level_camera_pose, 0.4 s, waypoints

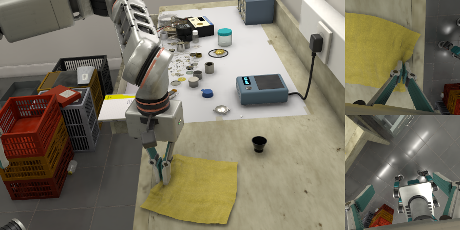R -351 364 379, 0 100 0, -60 0 -80, 144. L -66 542 585, 0 100 0, -96 0 28, 1. Camera 559, -5 55 83, 100 8 0
R412591345500600500440500420144 L483635396500600500404500528001

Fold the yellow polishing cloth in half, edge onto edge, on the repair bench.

L490625394500600500404500527000
